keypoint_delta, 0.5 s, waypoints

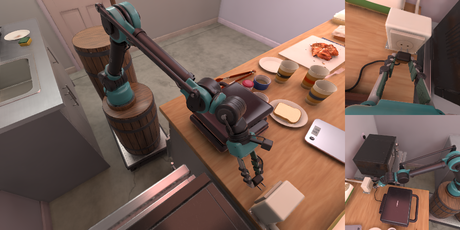R 260 567 172, 37 74 -56, -83 0 -56, 35. Camera 647, -2 78 62, 100 3 0

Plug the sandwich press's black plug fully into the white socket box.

R506500494489499492511499506
